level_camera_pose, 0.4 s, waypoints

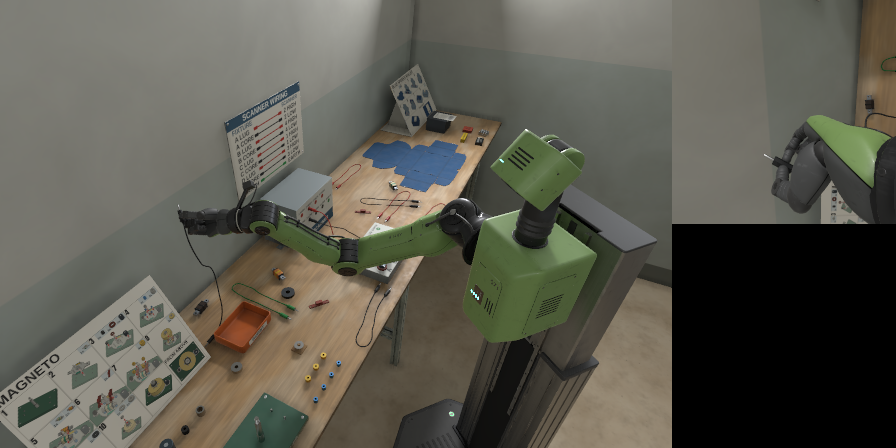R -404 629 855, -92 -27 -30, -40 69 60, 1, tips 20 35 105, 19 56 107, 6 45 63, -10 43 56. Base. Camera 1059, -1 61 79, 100 1 0
R399657464408473470460569560001t500500500i500500500m500500500r500500500 B500500500

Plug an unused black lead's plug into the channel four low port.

R405625464428446457434537565000t500507497i501493496
